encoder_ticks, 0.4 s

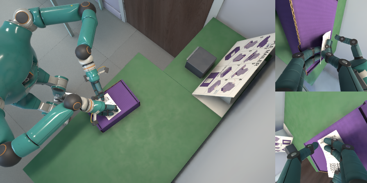R joints 138 70 -92 101 -97 62 51, 654 -130 102, 55 17 -82, -78 -22 -58, 14, tips 0 -16 145, 12 15 146, -12 15 147. L joints 109 52 -55 109 -113 55 38, 584 -76 105, 45 -68 -58, 45 -39 80, 0, tips 0 7 145, 12 -7 146, -12 -7 147. Torso joints 302. Base. Camera 864 -358 1159, -10 31 -95, 98 20 -4
3619,2841,1005,3202,948,2751,2626,14,0,-16,145,12,15,146,-12,15,147,3285,2641,1417,3283,766,2671,2475,0,0,7,145,12,-7,146,-12,-7,147,302,0,0,2048

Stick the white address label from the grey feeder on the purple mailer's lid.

3608,2840,1003,3209,935,2742,2634,14,0,-16,145,12,15,147,-12,15,147,3288,2640,1416,3281,768,2677,2474,0,0,4,144,12,-5,145,-12,-5,146,302,0,0,2048
